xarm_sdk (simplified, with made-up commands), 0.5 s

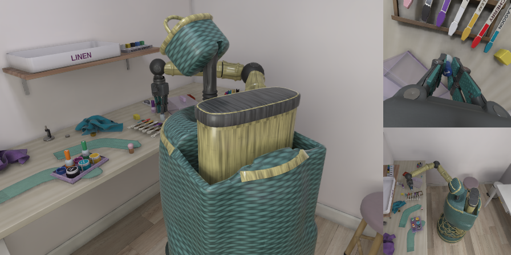R 735 -101 63, 0 0 -100, 84 54 0, 14. Base. Camera -613 392 597, 81 -40 -42, -46 -89 -4
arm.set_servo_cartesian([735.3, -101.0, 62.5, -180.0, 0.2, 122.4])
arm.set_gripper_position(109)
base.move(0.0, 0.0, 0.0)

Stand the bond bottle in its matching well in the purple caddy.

arm.set_servo_cartesian([719.4, -73.1, 96.1, -180.0, 0.2, 122.5])
arm.set_gripper_position(77)
